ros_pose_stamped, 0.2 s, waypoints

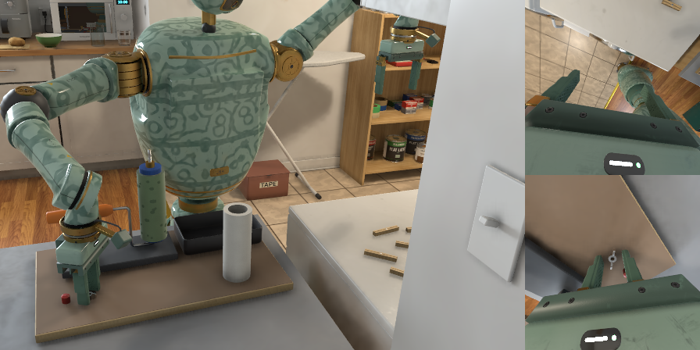R 546 -462 33, 0 0 -100, 78 -62 1, 34. L 411 389 305, 0 0 -100, 0 -100 0, 110. Base. Camera 1393 -608 635, -78 48 -40, 51 86 4
right_pose: {position: {x: 0.5457, y: -0.4617, z: 0.0325}, orientation: {x: 0.900, y: 0.435, z: 0.001, w: 0.003}}
right_gripper: {position: 0.0340}
left_pose: {position: {x: 0.4111, y: 0.3894, z: 0.3053}, orientation: {x: -1.000, y: 0.000, z: 0.000, w: 0.000}}
left_gripper: {position: 0.1100}
base: {forward: 0.0000, left: 0.0000, turn_left: 0.000}

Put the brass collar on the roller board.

right_pose: {position: {x: 0.5449, y: -0.4595, z: 0.0523}, orientation: {x: 0.900, y: 0.435, z: 0.001, w: 0.003}}
left_pose: {position: {x: 0.4111, y: 0.3894, z: 0.3054}, orientation: {x: -1.000, y: 0.000, z: 0.000, w: 0.000}}
base: {forward: 0.0000, left: 0.0001, turn_left: 0.000}
